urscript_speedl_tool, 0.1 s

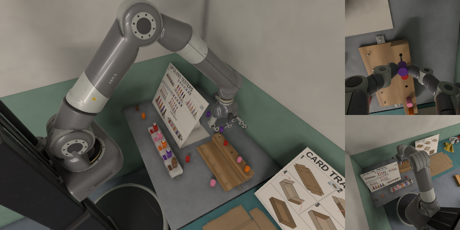R 220 692 581, 7 100 2, 97 -7 23, 14, tips 0 -19 176, 30 107 171, 0 18 178, -30 108 170. Base. Camera 831, -2 72 70, 100 3 0

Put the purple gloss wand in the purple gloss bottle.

speedl(in_tool([-0.025, -0.002, -0.104, 0.02, 0.00, -0.27]), a=5)
rq_move(254)
set_thumb([0.000, 0.000, 0.000])
set_index([0.000, 0.000, 0.000])
set_middle([0.000, 0.000, 0.000])
set_ring([0.000, -0.019, 0.012])
set_base([0.000, 0.000, 0.00])
